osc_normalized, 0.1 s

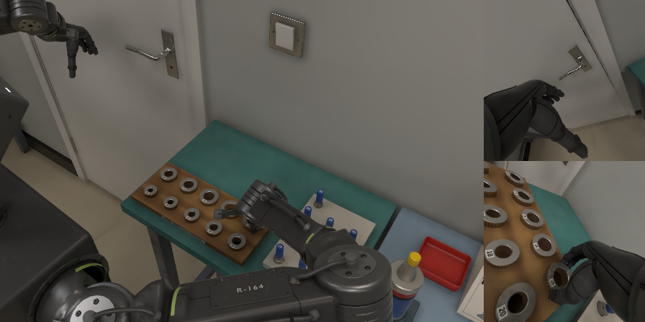R 481 -137 31, -1 -1 -100, 82 57 -2, 44, tips 12 10 105, 20 66 105, 5 66 105, -9 36 47, -18 36 42. L 460 350 266, -1 0 -100, -92 -40 1, 81, tips 13 10 103, 18 -89 104, 3 -90 105, -11 -90 102, -24 -88 86. Base. Camera -6 -483 846, 55 43 -72, 61 -79 0

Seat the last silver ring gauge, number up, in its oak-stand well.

[-0.001, 0.000, -0.004, 0.005, -0.004, 0.000, 0.29, 0.000, 0.000, 0.000, 0.000, 0.000, 0.000, 0.000, 0.000, 0.000, 0.000, 0.000, 0.000, 0.000, 0.000, 0.000, 0.000, 0.000, 0.000, 0.000, 0.000, 0.000, -1.00, 0.000, 0.000, 0.000, 0.000, 0.000, 0.000, 0.000, 0.000, 0.000, 0.000, 0.000, 0.000, 0.000, 0.000, 0.000, 0.000, 0.000, 0.000]
